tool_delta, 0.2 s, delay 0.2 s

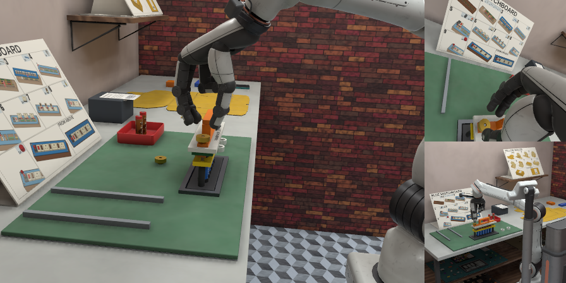R -8 206 801, -1 100 0, -79 0 61, 33, tips 21 39 176, 33 94 178, 9 94 178, -14 56 92, -30 56 84. Base. Camera 368, 1 30 95, 100 -4 0

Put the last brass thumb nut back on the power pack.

R484552470500500488499t500500500i500500500m500500500r499501501l500500500
